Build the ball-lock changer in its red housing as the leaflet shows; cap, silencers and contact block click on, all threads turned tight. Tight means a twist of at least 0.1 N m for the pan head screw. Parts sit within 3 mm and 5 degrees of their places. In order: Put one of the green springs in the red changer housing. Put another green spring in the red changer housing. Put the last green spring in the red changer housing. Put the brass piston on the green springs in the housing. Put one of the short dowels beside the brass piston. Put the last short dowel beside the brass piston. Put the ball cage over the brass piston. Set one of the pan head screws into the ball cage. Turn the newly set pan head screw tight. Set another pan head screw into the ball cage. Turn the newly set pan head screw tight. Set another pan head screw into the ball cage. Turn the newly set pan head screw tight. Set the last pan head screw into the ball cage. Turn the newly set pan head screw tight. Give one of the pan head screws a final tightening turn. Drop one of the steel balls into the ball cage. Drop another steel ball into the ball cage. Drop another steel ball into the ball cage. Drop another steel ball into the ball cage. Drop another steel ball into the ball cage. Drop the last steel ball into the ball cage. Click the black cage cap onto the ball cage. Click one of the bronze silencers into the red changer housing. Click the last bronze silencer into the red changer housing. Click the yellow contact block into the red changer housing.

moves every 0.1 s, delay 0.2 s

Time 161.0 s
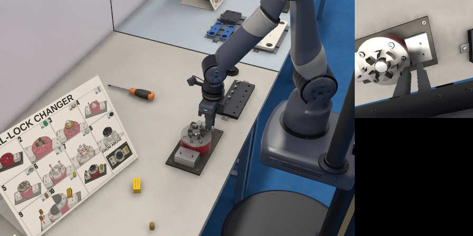C541 R528749522499600501542500591015e575620524

R485500508
R486500505
R496500499
R508500494
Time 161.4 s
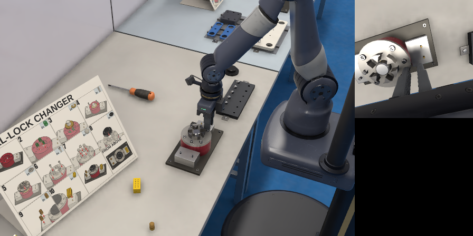C541 R525749523499600500542500591015e574621525

R517500491
R517500493
R509500498
R494500504
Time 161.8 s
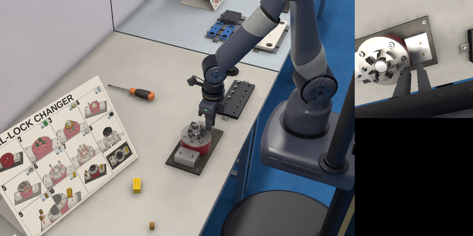C541 R528749522499600501542500591015e575620524

R485500508
R487500505
R496500499
R507500494
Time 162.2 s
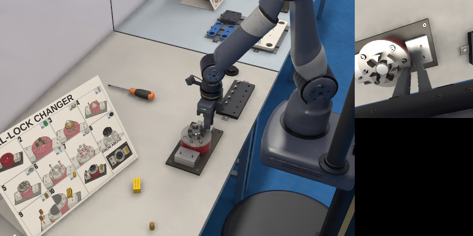C541 R525749523499600500542500591015e574621525

R516500491
R516500493
R509500498
R495500504
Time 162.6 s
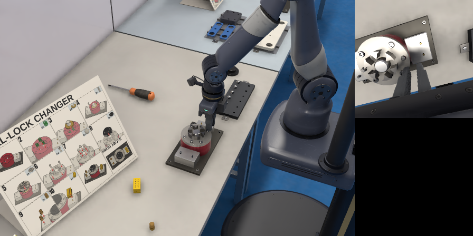C541 R528749522499600501542500591015e575620524

R485500508
R486500505
R496500499
R508500494
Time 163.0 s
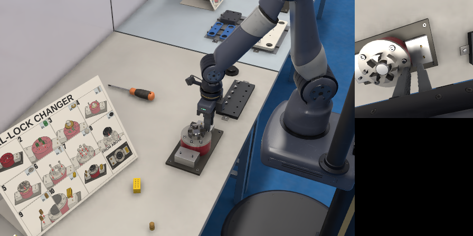C541 R525749523499600500542500591015e574621525

R517500491
R516500493
R508500498
R494500505
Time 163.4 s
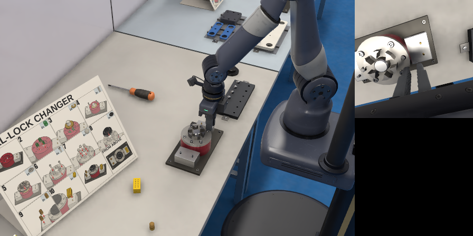C541 R528749522499600501542500591015e575620524

R485500508
R487500505
R496500499
R508500494
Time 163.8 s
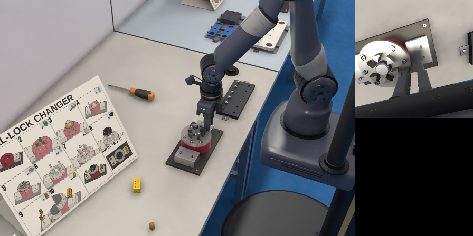C541 R525749523499600500542500591015e574621525

R517500491
R515498493
R505495497499500500485
R494495495
